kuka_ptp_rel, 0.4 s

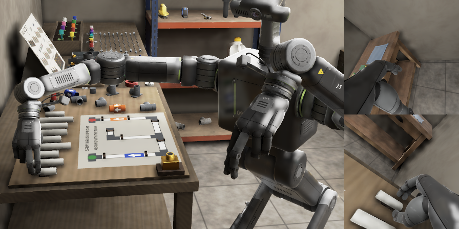R joints 100 49 -97 50 125 -65 -57, 630 -385 902, 0 0 -100, 64 77 0, 31, tips 15 24 125, 24 70 126, 6 71 125, -10 40 66, -21 39 60. L joints 108 49 -63 93 74 -98 40, 544 264 1132, 0 0 -100, -100 0 0, 96, tips 15 12 123, 23 -106 124, 6 -106 125, -10 -40 66, -22 -39 60. Torso joints 222. Base. Camera 1272 697 1571, -70 -61 -38, -67 75 2

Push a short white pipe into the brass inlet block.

R: PTP_REL {A1 -1.65, A2 -0.01, A3 0.57, A4 -0.01, A5 -0.06, A6 1.07, A7 -1.27}
R: GRIP(1.4)
R: SET_thumb({thumb_x 0.1, thumb_y 3.4, thumb_z -0.1})
R: SET_index({index_x 0.1, index_y -5.5, index_z -0.1})
R: SET_middle({middle_x 0.0, middle_y -5.8, middle_z -0.1})
R: SET_ring({ring_x -0.1, ring_y -0.1, ring_z -0.7})
R: SET_little({little_x 0.3, little_y 0.5, little_z -0.1})
